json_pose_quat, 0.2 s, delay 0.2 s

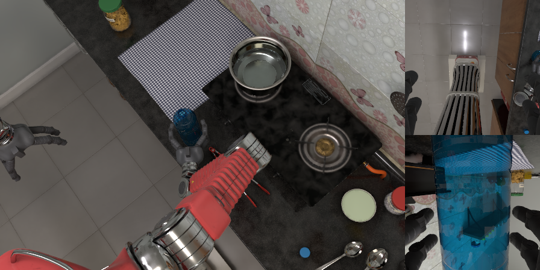R 415 -458 123, 82 -56 -13, 57 82 0, 94, tips 19 -54 147, 18 56 147, -18 55 147, -18 -54 147. L 467 -62 507, 0 0 -100, 0 -100 0, 126, tips 18 74 147, 18 -74 147, -18 -74 147, -18 74 147. Camera -130 -307 1454, 34 -12 -93, -62 -77 -13
{"right": {"position": [0.415, -0.458, 0.123], "rotation": [0.630, 0.224, 0.718, -0.194], "gripper": 0.094, "thumb": [0.019, -0.054, 0.147], "index": [0.018, 0.056, 0.147], "middle": [-0.018, 0.055, 0.147], "ring": [-0.018, -0.054, 0.147]}, "left": {"position": [0.467, -0.062, 0.507], "rotation": [0.001, 1.000, 0.000, 0.000], "gripper": 0.126, "thumb": [0.018, 0.074, 0.147], "index": [0.018, -0.074, 0.147], "middle": [-0.018, -0.074, 0.147], "ring": [-0.018, 0.074, 0.147]}}

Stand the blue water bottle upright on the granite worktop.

{"right": {"position": [0.401, -0.448, 0.124], "gripper": 0.106, "thumb": [0.019, -0.062, 0.147], "index": [0.018, 0.062, 0.147], "middle": [-0.018, 0.062, 0.147], "ring": [-0.018, -0.062, 0.147]}}
